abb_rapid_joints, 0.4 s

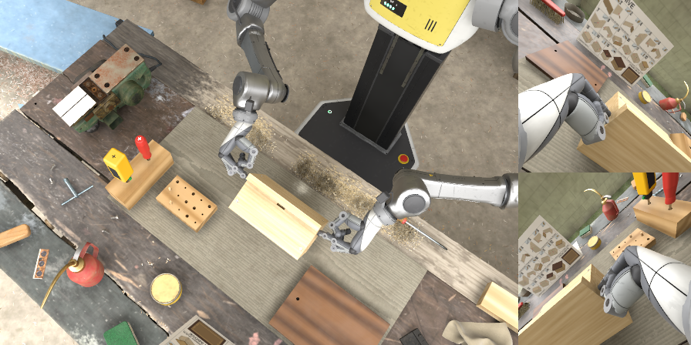R joints 18 35 -40 115 12 -54 127, 639 -108 956, 34 83 -43, 76 -52 -39, 0, tips 22 47 87, 19 50 134, 7 47 80, -11 43 71. L joints 26 49 -54 114 10 -44 145, 641 133 955, 33 -83 -44, -76 -51 39, 0, tips 22 -48 87, 19 -52 134, 6 -47 81, -11 -43 72. Torso joints 814. Base. Camera 999 182 2055, -33 -23 -92, -61 79 2
T_ROB_R: MoveAbsJ [18.0,34.7,-39.7,114.6,11.9,-53.8,126.7], vmax, fine, tool0;
T_ROB_R: g_MoveTo 0.0;
T_ROB_R: Set_thumb [22.4,47.4,86.7];
T_ROB_R: Set_index [18.9,49.8,133.8];
T_ROB_R: Set_middle [6.5,47.2,80.5];
T_ROB_R: Set_ring [-10.7,43.4,71.5];
T_ROB_L: MoveAbsJ [26.1,49.1,-53.8,113.8,9.6,-44.5,144.8], vmax, fine, tool0;
T_ROB_L: g_MoveTo 0.0;
T_ROB_L: Set_thumb [22.5,-47.6,86.6];
T_ROB_L: Set_index [18.6,-51.8,134.4];
T_ROB_L: Set_middle [6.3,-46.6,80.5];
T_ROB_L: Set_ring [-10.9,-43.2,71.8];
Set_torso [814.3];
Set_base [0.0,0.0,0.0];

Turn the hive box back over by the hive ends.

T_ROB_R: MoveAbsJ [16.7,33.4,-40.7,113.9,10.2,-52.0,126.6], vmax, fine, tool0;
T_ROB_R: Set_thumb [22.7,47.7,86.8];
T_ROB_R: Set_index [21.8,36.2,127.0];
T_ROB_R: Set_middle [6.5,47.2,80.4];
T_ROB_R: Set_ring [-10.7,43.4,71.4];
T_ROB_L: MoveAbsJ [24.6,47.4,-54.0,113.3,7.7,-43.3,144.5], vmax, fine, tool0;
T_ROB_L: Set_thumb [22.8,-47.6,86.7];
T_ROB_L: Set_index [21.7,-34.5,126.9];
T_ROB_L: Set_middle [6.2,-46.6,80.5];
T_ROB_L: Set_ring [-10.9,-43.2,71.7];
